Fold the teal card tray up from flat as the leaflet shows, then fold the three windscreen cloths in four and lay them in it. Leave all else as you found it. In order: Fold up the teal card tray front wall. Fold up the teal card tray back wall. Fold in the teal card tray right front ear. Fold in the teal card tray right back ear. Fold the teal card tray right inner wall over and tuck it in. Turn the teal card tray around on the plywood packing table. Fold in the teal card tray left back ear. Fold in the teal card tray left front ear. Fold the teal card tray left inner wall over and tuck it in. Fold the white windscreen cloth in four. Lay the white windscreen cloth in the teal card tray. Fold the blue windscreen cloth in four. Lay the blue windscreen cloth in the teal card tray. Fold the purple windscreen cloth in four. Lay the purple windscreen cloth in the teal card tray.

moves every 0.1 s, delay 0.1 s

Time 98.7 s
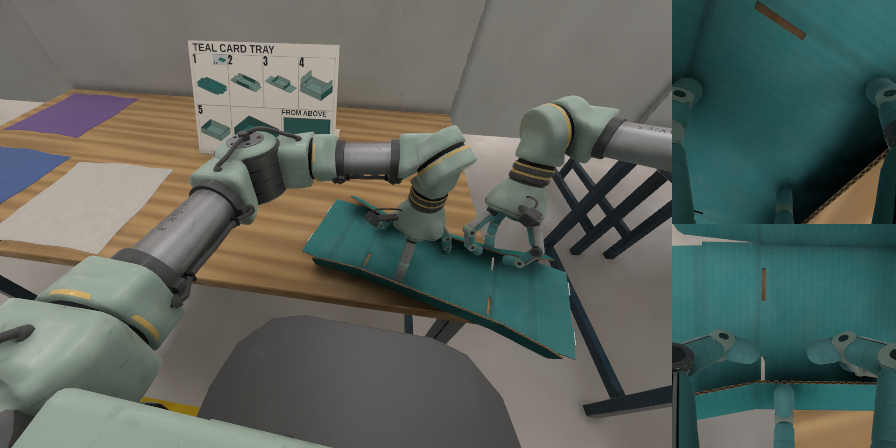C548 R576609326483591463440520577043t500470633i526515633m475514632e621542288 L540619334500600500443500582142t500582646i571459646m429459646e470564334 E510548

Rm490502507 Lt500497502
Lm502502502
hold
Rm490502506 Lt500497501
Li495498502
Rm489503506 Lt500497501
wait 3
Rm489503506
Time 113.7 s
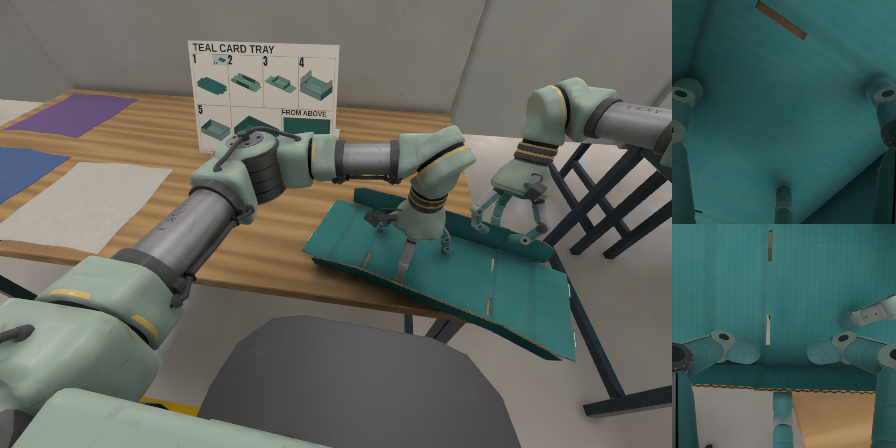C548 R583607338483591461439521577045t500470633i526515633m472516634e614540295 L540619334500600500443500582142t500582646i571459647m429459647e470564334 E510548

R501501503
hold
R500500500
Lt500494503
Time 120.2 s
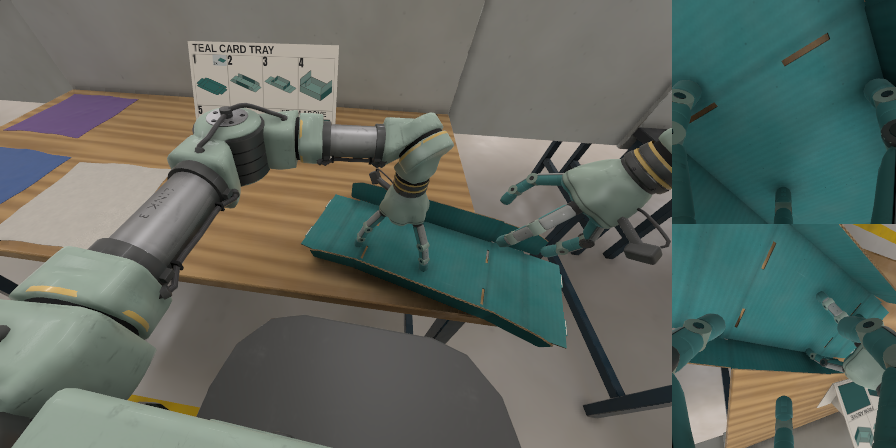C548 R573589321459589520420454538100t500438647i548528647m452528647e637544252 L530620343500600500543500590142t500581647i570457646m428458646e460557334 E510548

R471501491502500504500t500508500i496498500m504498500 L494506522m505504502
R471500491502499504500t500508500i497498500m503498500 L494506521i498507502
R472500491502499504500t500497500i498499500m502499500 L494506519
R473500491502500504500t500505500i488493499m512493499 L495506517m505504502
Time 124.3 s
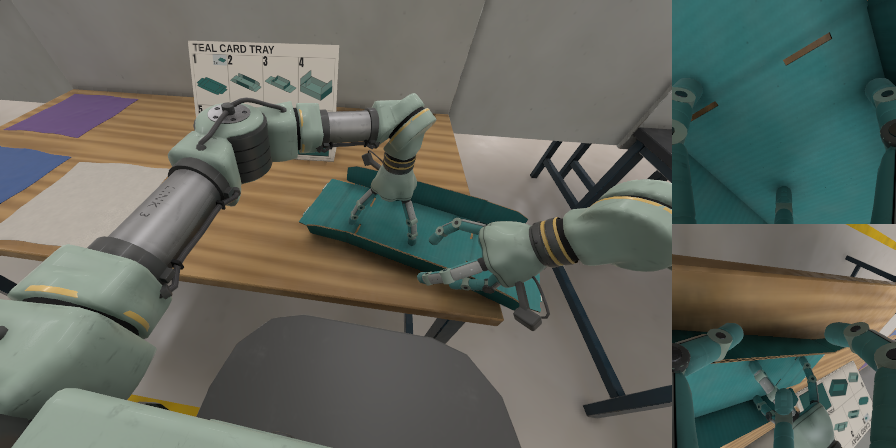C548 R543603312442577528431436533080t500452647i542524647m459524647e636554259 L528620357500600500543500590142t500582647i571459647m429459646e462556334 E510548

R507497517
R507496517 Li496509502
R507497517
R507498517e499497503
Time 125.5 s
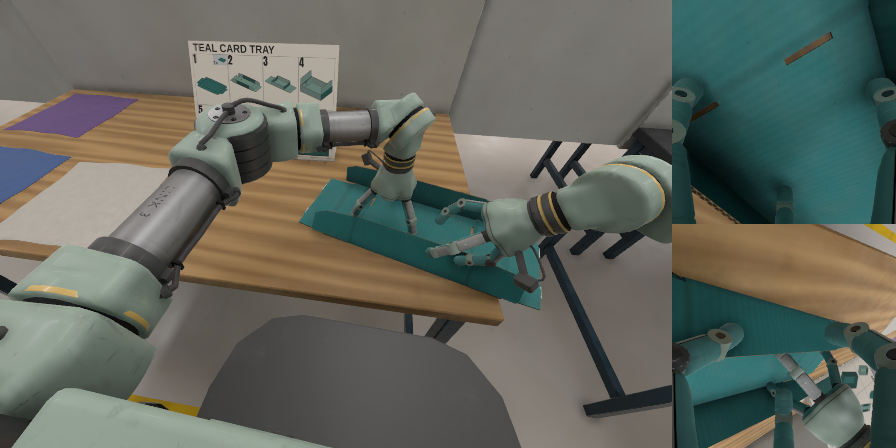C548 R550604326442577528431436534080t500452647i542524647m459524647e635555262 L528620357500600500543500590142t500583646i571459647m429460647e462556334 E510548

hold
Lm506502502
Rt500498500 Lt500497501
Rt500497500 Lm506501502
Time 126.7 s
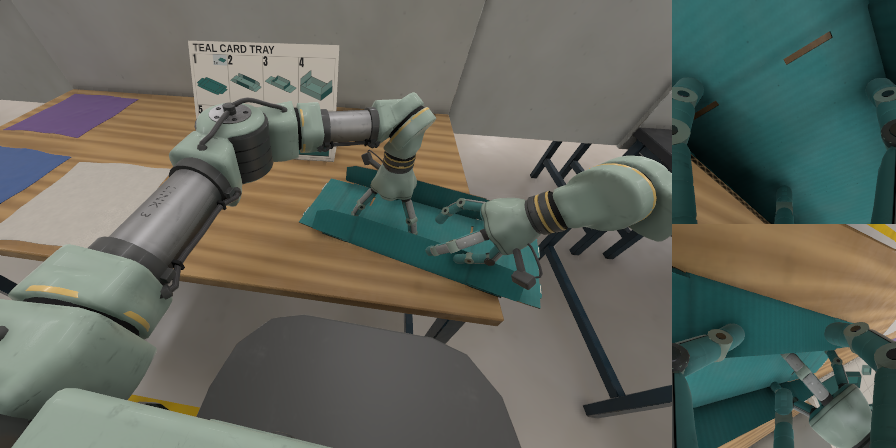C549 R552603327443577528431436534079t500453646i542524647m459524647e635552262 L530617357500600500543500590142t500582646i571459647m429459647e463553334 E510548

hold
Rt500494500 Lm505500501
Rt500494500
hold
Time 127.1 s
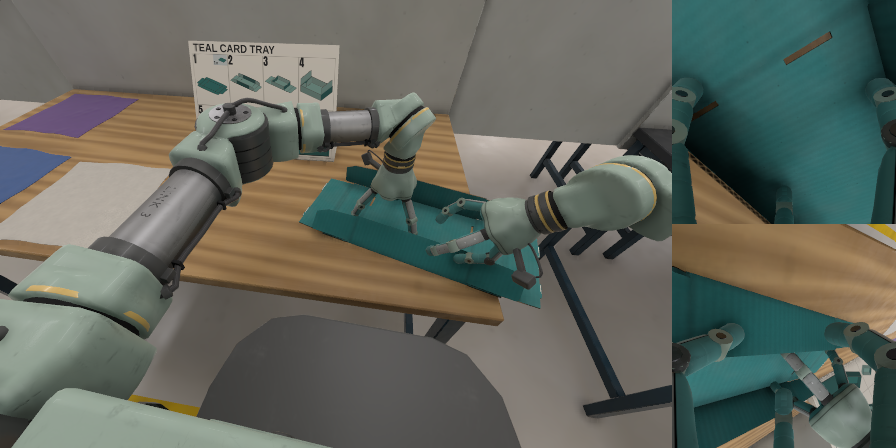C549 R552603327443577528431436534079t500453646i542524647m459524647e635553262 L530617357500600500543500590142t500582646i571459647m429459646e463553334 E510548

hold
hold
Rt500493501
Li496506502m506500502
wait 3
Rt500493500
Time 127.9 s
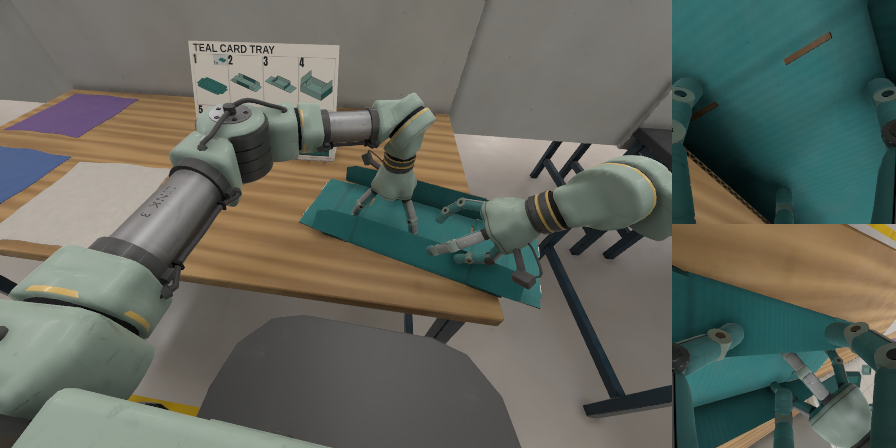C549 R552602327443577528431436534080t500452646i542524647m459524647e635553262 L530617357500600500543500590142t500582646i571459646m429459647e463553334 E510548

Lm506500503
hold
hold
Rt500492501
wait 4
Rt500492500 Lm505500501
hold
Li495506503
hold
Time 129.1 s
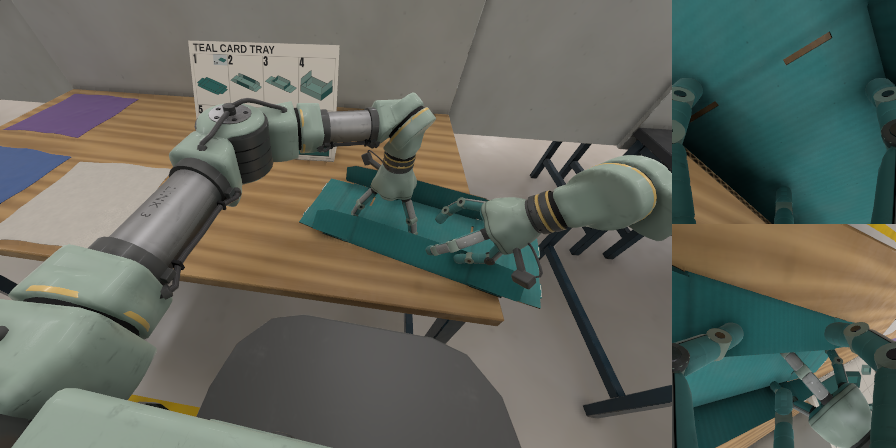C548 R554596331442577527431436534080t500452647i542524647m459524647e638546267 L531611361500600500542500591142t500582646i571459647m429459646e465547337 E510548

hold
Lt500497501
hold
hold
Lt500497502
Lt500496502m506500502
hold
hold
Lt500497501
hold
Lm506501502
Rt500492500
hold
Lt500498501
hold
hold
Li495507503
Lt500498500
Rt500493500
hold
Lt500498501m506501503
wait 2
Rt500493501 Lm506501502
hold
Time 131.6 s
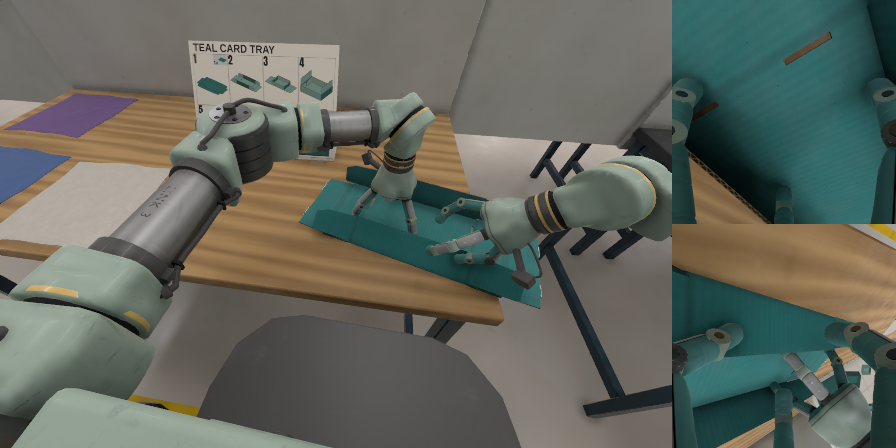C548 R554596331442577527431436534080t500452647i542524647m459524647e638546267 L531611361500600500542500591142t500582647i571459647m429459647e465547337 E510548

hold
hold
Li495506502
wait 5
Rt500494500 Lm506501501
hold
hold
Li495506503
hold
hold
Lm506501503
hold
Rt500493501
hold
Lt500497501
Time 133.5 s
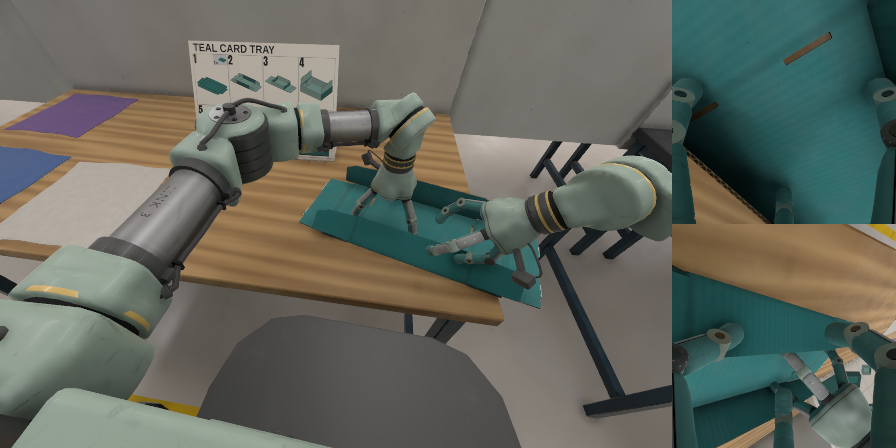C549 R552602327443577528431436534079t500453647i542524647m459524647e636553262 L530617357500600500543500590142t500582646i571459647m429459647e463553334 E510548

Li495506503
hold
hold
hold
hold
hold
Rt500494500
Li495507503
hold
Lt500496501
Lt500496502
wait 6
Lt500497501
hold
Rt500494501
hold
hold
hold
Rt500493501 Lt500498500i495507502
hold
hold
Lt500498501
hold
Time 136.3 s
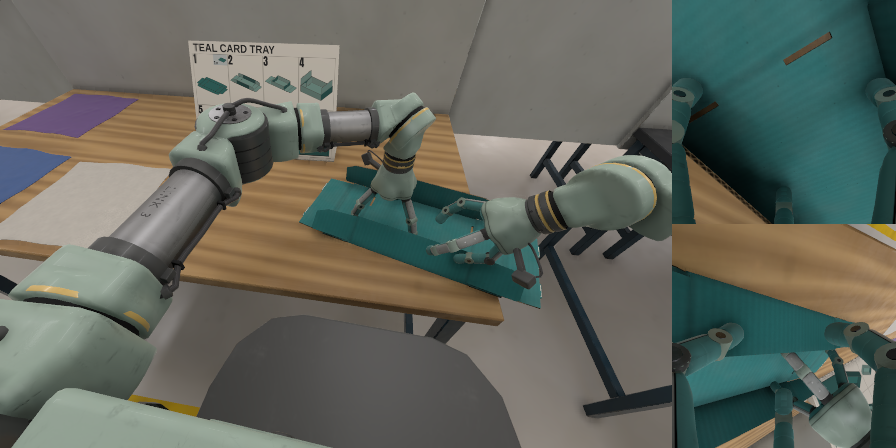C549 R552602327443577528431436534079t500453647i542524647m459524647e636552262 L530617357500600500543500590142t500582646i571459646m429459647e463553334 E510548

Rt500494500
Lt500497501
Li495507503
hold
Lt500496502
Rt500493500
Li494507504
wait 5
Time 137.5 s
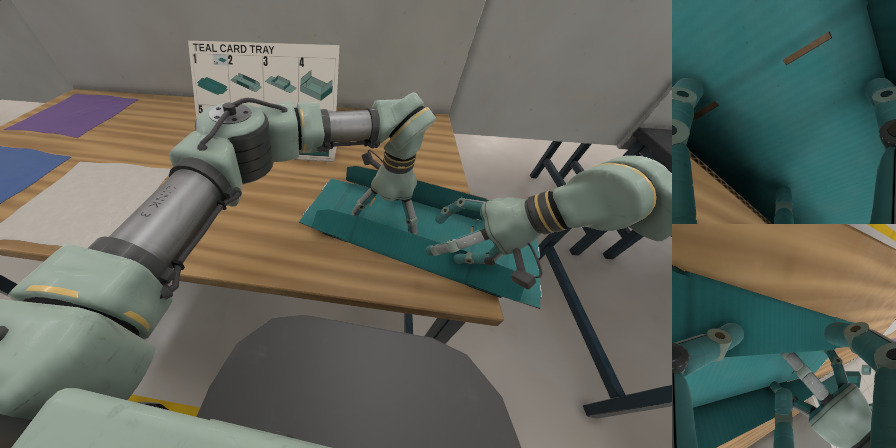C549 R552603327443577528431436534080t500452646i542524647m459524647e636553262 L530617357500600500543500590142t500582647i571459647m429459647e464553334 E510548

hold
Li495506502
Lt500497501
hold
Rt500494500
hold
hold
hold
hold
hold
hold
Rt500494501
hold
Li494507503
hold
hold
Lt500498501
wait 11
Lt500498500
hold
hold
hold
Lt500498501
hold
Lt500497502m506501502
hold
hold
hold
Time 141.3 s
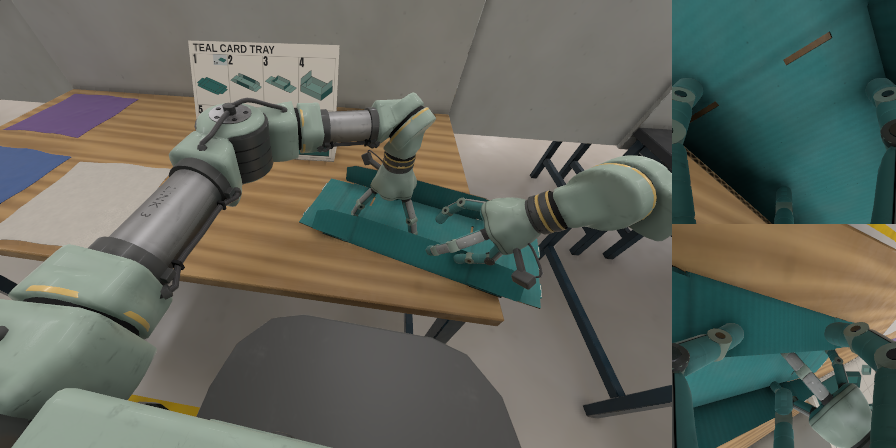C549 R552603327443577528431436534079t500453647i542524647m459524647e636553262 L530617357500600500543500590142t500582647i571459646m429459647e463553334 E510548

Lt500497501
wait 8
Li494506504
Lt500498501
hold
Rt500493500
hold
Li495506502
hold
hold
Lt500498500
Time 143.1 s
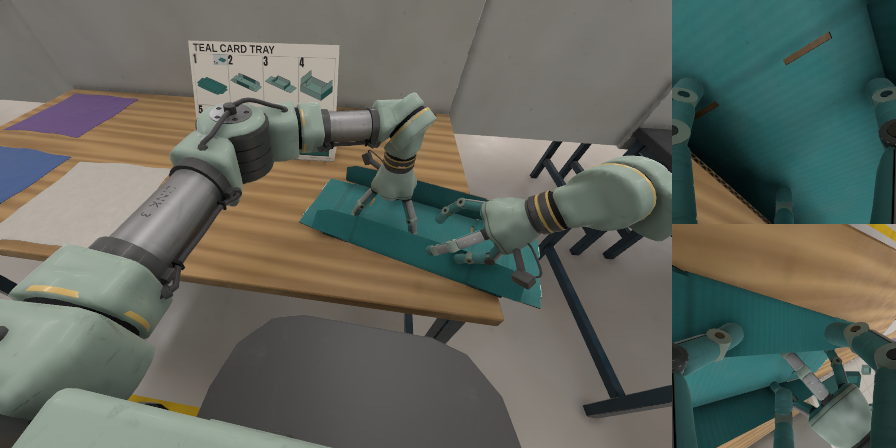C549 R552603327443577528431436534080t500452646i542524647m459524647e635553262 L530617357500600500543500590142t500582647i571459647m429459647e464553334 E510548

hold
Lt500499500i495506502
hold
Rt500494501
Lt500498501
hold
hold
Lt500497501
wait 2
R499499500 Lt500497502
R498497498 Lt500496502
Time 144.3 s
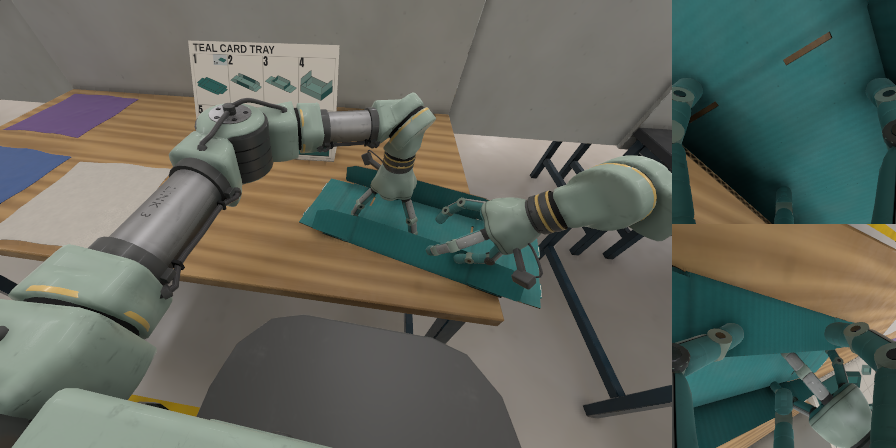C549 R552602327443577528431436534079t500453647i542524647m459524647e636553262 L530617357500600500543500590142t500582646i571459646m429459647e463553334 E510548

R495493493t500494500 Li494506503
R493490488
R490489482
R489491479 Lm507502502
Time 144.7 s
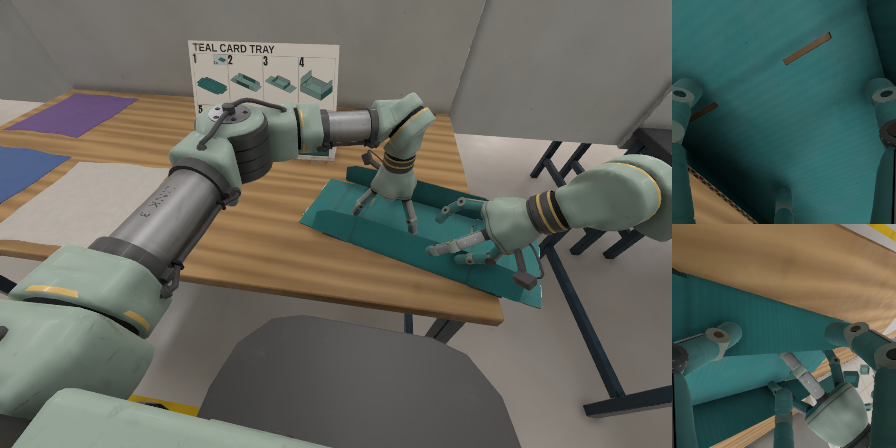C548 R549604325443577528431436533081t500450647i542524647m459524647e635554262 L528620357500600500542500591142t500582647i571459646m429459646e462556334 E510548

R489494476t500498500 Lt500497501
R491497475
R493500473t500501500 Li494507504
R496502474t500503500
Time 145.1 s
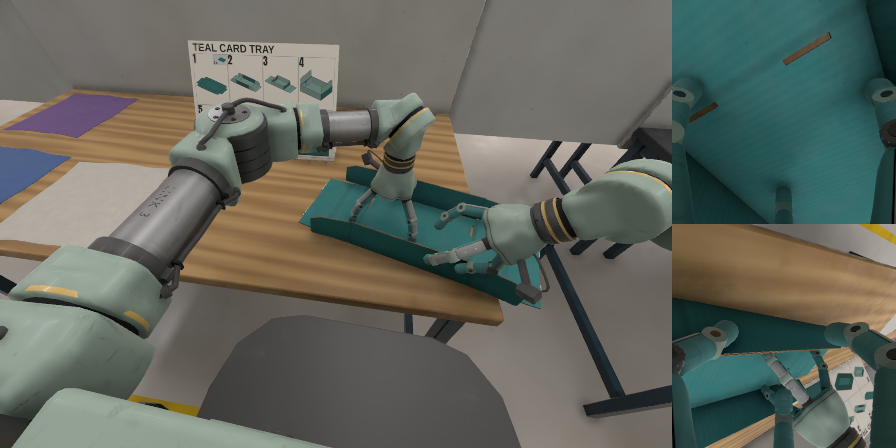C548 R547602318443577528431436533083t500448647i542524647m459524647e636554259 L528620357500600500542500591142t500582647i571459646m429459646e462556334 E510548

R501503475t500504500e506499483
R506503478
R512502480 Lt500498501
R517502482 Li494507503m506502503
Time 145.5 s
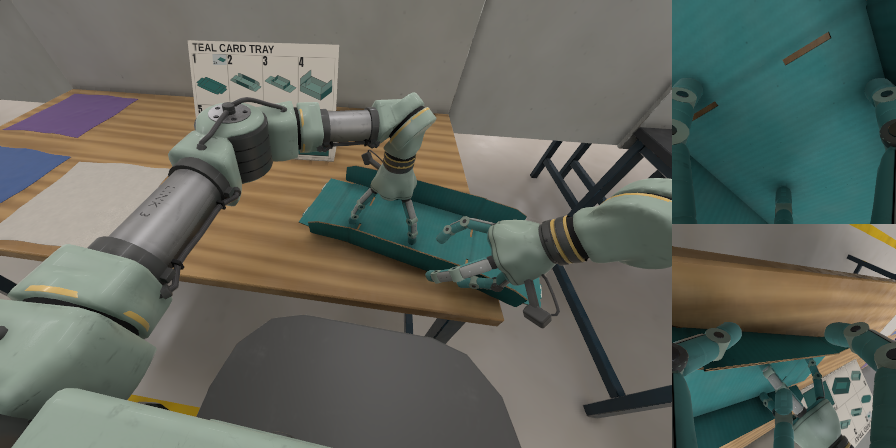C548 R547603311443577528431436533080t500451647i542524647m459524647e638554253 L528620357500600500542500591142t500582647i571459647m429459646e462556334 E510548

R521502483
R522502484
R523501484 Lm506502503
R522501485
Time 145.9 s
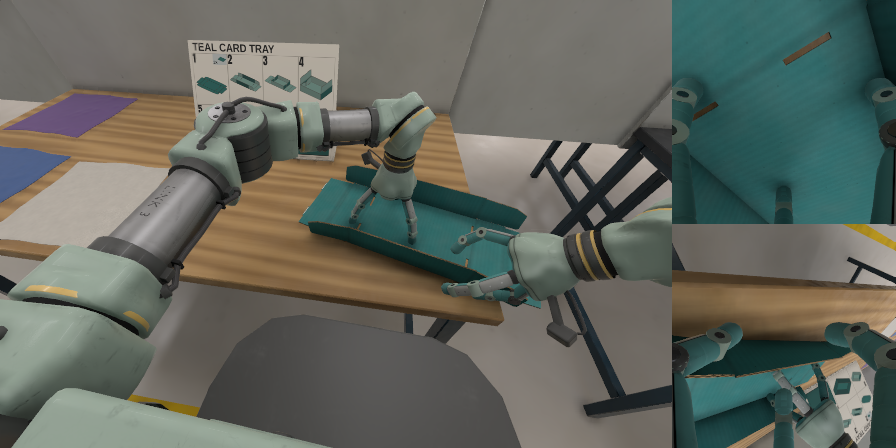C548 R553603306442577528431436533080t500451647i542524647m459524647e641555243 L528620357500600500542500591142t500582647i571459647m429459647e462556334 E510548

R521500485 Li494507502
R520500487
R516500489 Lm506502502
R512500492
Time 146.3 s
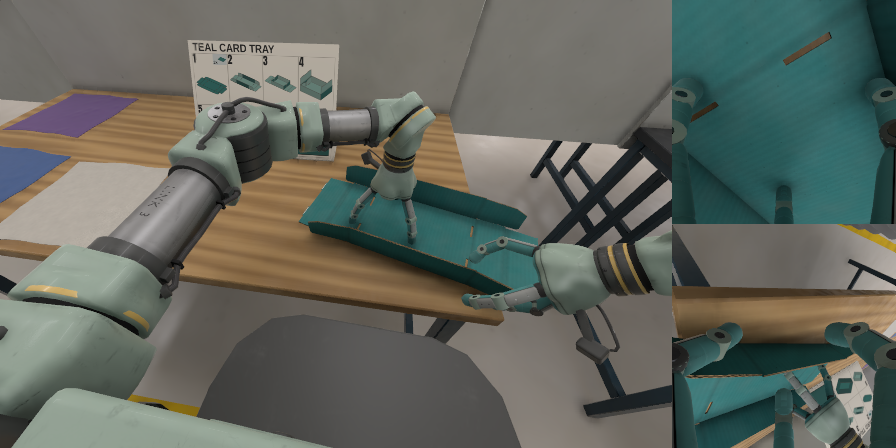C548 R560604302442577528431436533080t500451647i542524647m459524647e642555234 L528620357500600500542500591142t500582647i571459646m429459647e461556334 E510548

Lt500498500
R503499498
Lt500499500
hold
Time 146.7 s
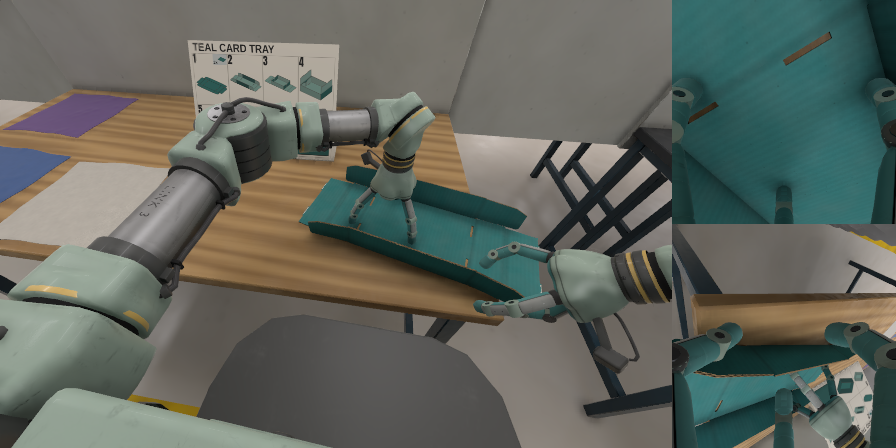C548 R562604300442577528431436533080t500451647i542524647m459524647e643556231 L528620358500600500542500591142t500582646i571459646m429459647e462556334 E510548

hold
R501499502 Lt500498502i494507504
R503499505 Lm506502502
R506499510500499500500 Lt500497502
R508499515 Lt500497501
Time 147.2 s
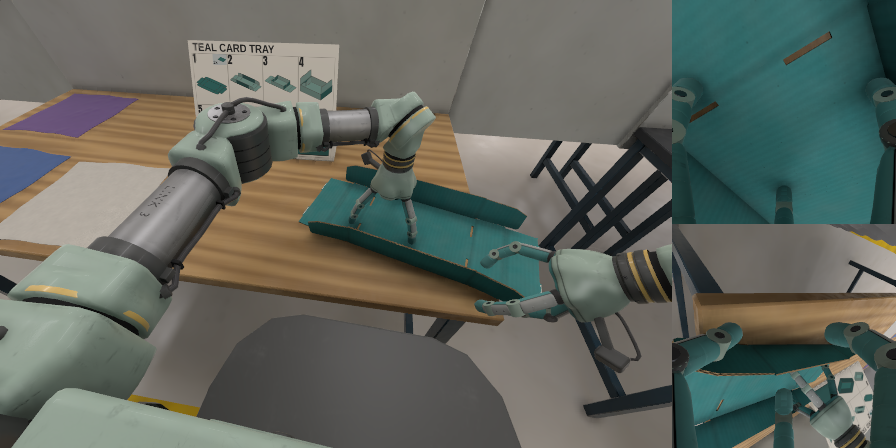C548 R563604301443577528431436533080t500451647i542524647m459524647e643556232 L528620357500600500542500591142t500582647i571459647m429459647e462556334 E510548

R510499519
R511499521500499500500 Lt500498500m506502502
R512499522
R511499522
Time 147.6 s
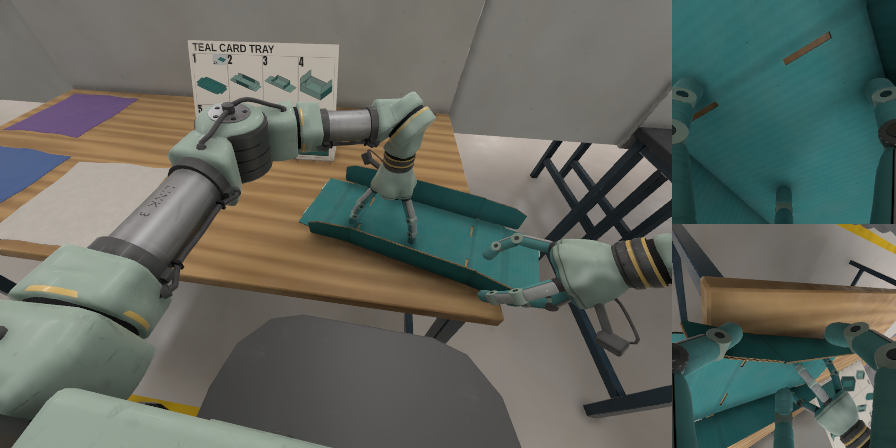C548 R566604306442577527430436532080t500451647i542524647m459524647e642556235 L528620358500600500542500591142t500582647i571459647m429459647e462556334 E510548

R509499523
R506499524 Li494506503
R503499525e495496521
R501499526 Li494506502
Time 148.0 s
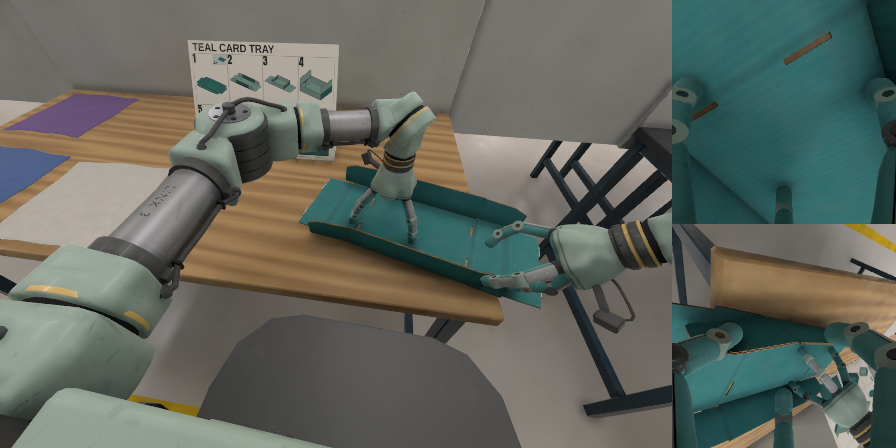C548 R569604313442577527430436532080t500452647i542524647m459524647e642556239 L528620357500600500542500591142t500582646i571459647m429459646e462556334 E510548

R498499526t500501500
R495499526
R492500524
R489500523
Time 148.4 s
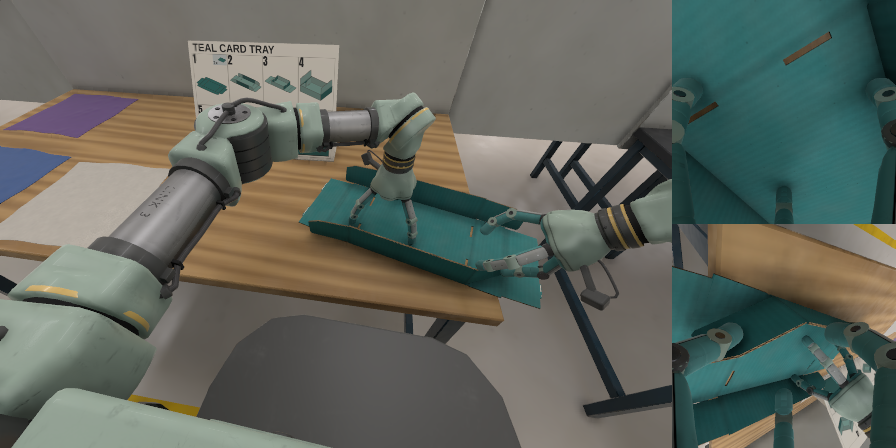C548 R569604321442577527430436532080t500452647i542524647m459524647e640555246 L528620357500600500543500591142t500582646i571459646m429459646e462556334 E510548

R486499522
R483499521
R480499518 Lt500497501
R478499515 Li494507504
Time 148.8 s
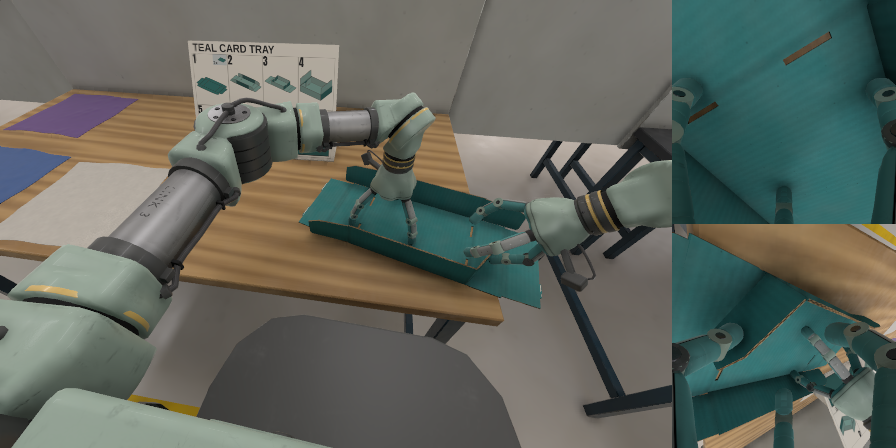C548 R565604327442577527430436532080t500452647i542524647m459524647e638555254 L528620357500600500543500591142t500582646i571459646m429459646e461556334 E510548

R477499512
R475499510 Lt500497502
R474499508 Lt500496502
R474499505t500499500 Lm506502503
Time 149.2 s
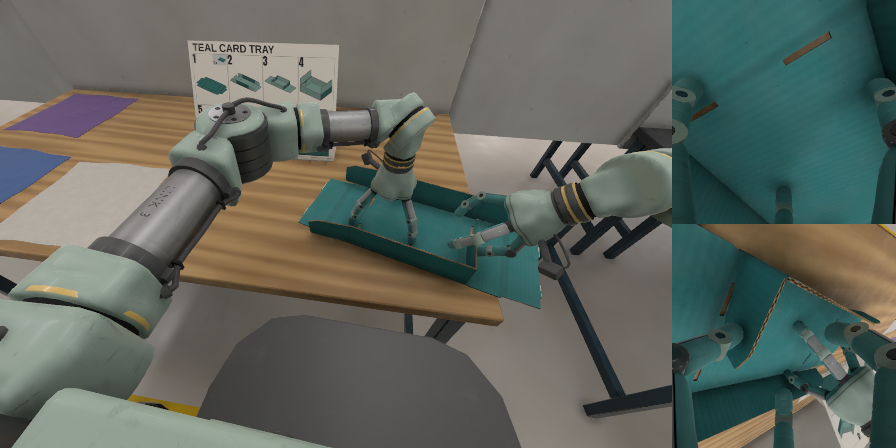C548 R559604331442577527430436532080t500452647i542524647m459524647e635555260 L528620357500600500542500591142t500582647i571459647m429459646e462556334 E510548

R474499502
R476499499
R479499497t500501500 Lt500497501
R484499497 Li494507503
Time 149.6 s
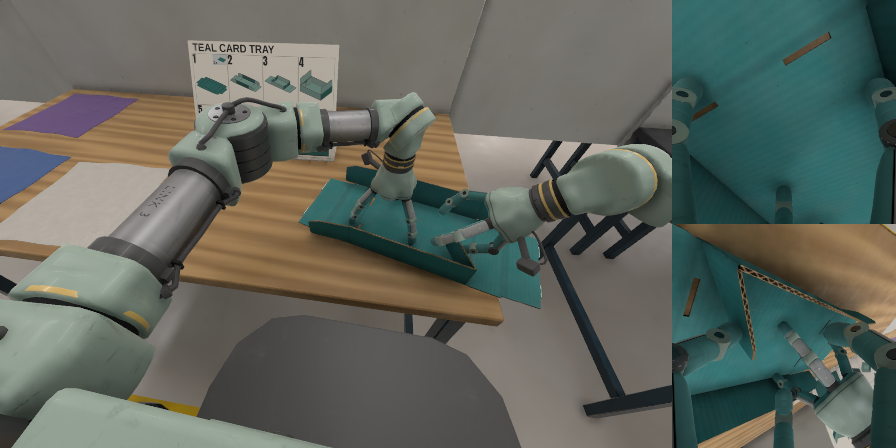C548 R551604332442577527430436532081t500451647i542524647m459524647e633554265 L528620357500600500542500591142t500582647i571459647m429459647e462556334 E510548

hold
hold
Rt500501500 Li494507502
hold
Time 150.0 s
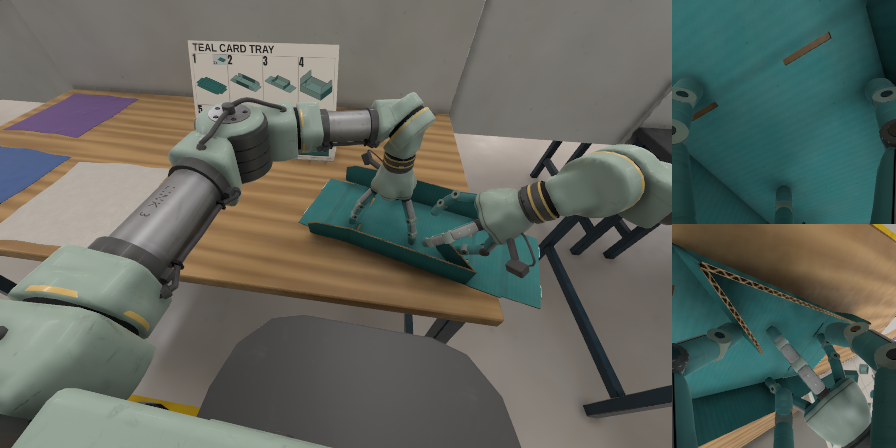C548 R549604331442577527430436532080t500451647i542524647m459524647e633554266 L528620357500600500542500591142t500582647i571459647m429459647e462556334 E510548

Lt500498501m506503502
Rt500501500
hold
Lm506502502
Rt500501500
Li494506504
hold
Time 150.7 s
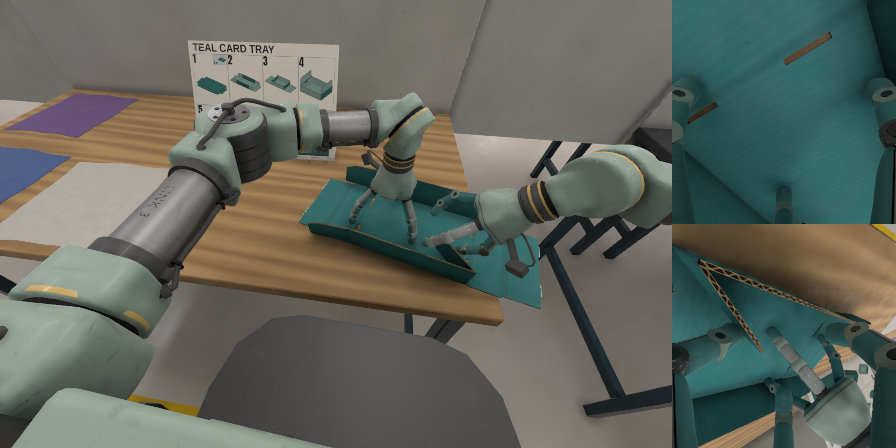C548 R549604331442577527430436532080t500452647i542524647m459524647e633554266 L528620357500600500543500590142t500582647i571459646m429459647e462556334 E510548

hold
R502499501 Lt500498500
R506499502
R514499503
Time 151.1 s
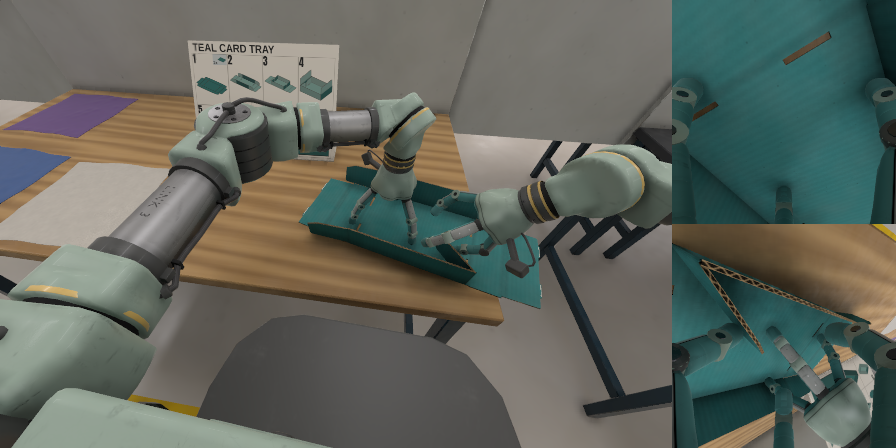C548 R549604331442577527430436532080t500452647i542524647m459524647e633554266 L528620357500600500543500591142t500582646i571459647m429459646e462556334 E510548

R521499502
R526500499 Lt500498501
R529500496e509499479 Le499507500
R530500491 Li494506502
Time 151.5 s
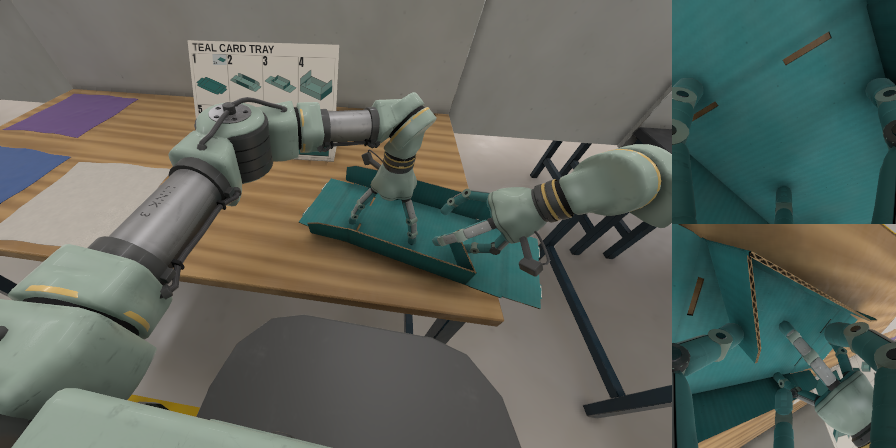C548 R556604331442577527430436532079t500453647i542524647m459524647e635555261 L528620357500600500543500591142t500582646i571459647m429459646e462556333 E510548

R529499487t500499500
R527498485 Lt500497501
R525498485
R525496492 Lt500497502
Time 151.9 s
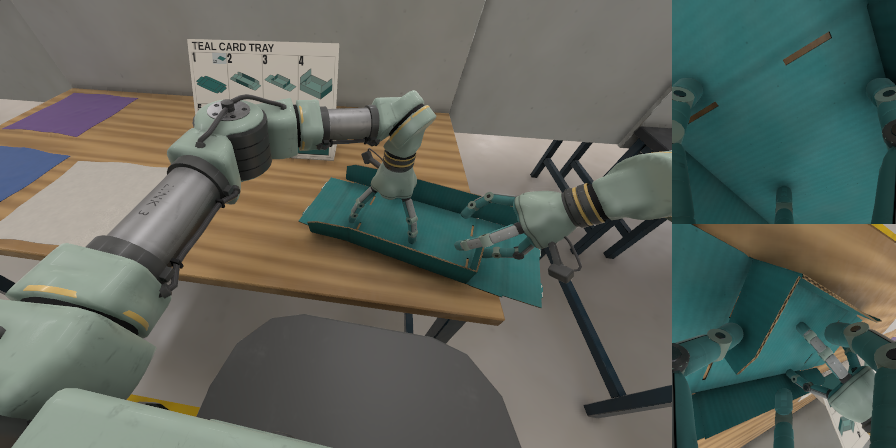C548 R571595330442577527430436531080t500452647i542524647m459524647e645546257 L534611359500600500541500591142t500582646i571459646m429459646e468547335 E510548

R524493502 Lt500496502
R525490513
R524488520
R523487524 Li494506503
